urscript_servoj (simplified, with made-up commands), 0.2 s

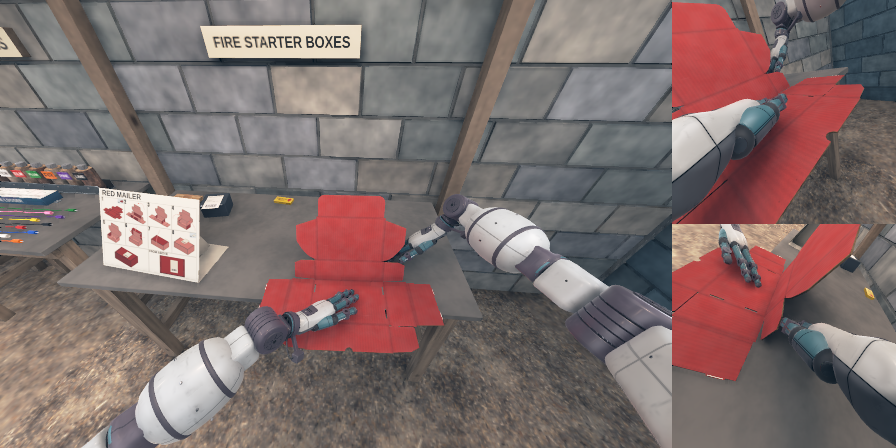R joints 82 34 -61 58 92 -80 -65, 808 -260 803, -15 -14 -98, 12 98 -16, 35, tips 72 128 92, 37 178 119, 6 189 126. L joints 27 38 -34 116 41 -41 12, 549 44 742, 5 -39 -92, -83 50 -26, 35, tips 72 -128 92, 38 -178 120, 6 -189 126. Torso joints 480. Base. Camera 199 8 1455, 78 7 -62, 10 -100 0
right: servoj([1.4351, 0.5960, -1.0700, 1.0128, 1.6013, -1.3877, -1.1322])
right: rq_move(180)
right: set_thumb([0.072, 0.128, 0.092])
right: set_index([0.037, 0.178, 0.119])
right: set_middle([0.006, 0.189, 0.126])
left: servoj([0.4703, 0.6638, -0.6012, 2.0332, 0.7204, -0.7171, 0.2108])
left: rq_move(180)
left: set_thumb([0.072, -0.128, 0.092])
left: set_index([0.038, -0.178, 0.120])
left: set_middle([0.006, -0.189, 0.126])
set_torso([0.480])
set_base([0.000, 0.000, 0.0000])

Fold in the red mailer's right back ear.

right: servoj([1.4243, 0.6076, -1.0707, 1.0449, 1.5966, -1.3871, -1.1055])
right: set_index([0.038, 0.177, 0.119])
left: servoj([0.5047, 0.6537, -0.6194, 2.0080, 0.7428, -0.8059, 0.2367])
left: rq_move(212)
left: set_thumb([0.073, -0.127, 0.092])
left: set_middle([-0.001, -0.167, 0.145])
